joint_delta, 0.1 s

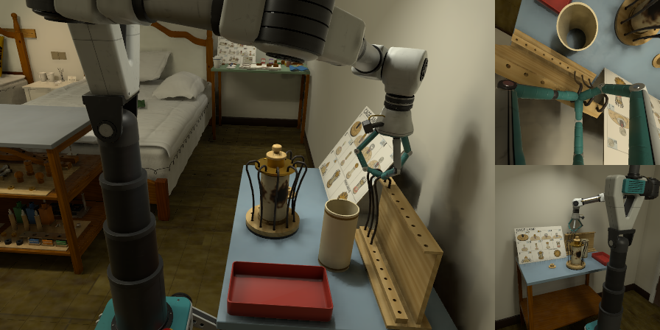R joints 84 20 -102 76 88 -73 -30, 667 -65 196, 1 4 -100, 5 100 4, 0, tips 0 -6 163, 4 6 165, -4 5 166. Torso joints 497. Base. Camera 338 -847 601, 0 91 -42, 100 2 2

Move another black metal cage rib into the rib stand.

R495499499498496504500521t500518488i479485482m522485482 B500500500
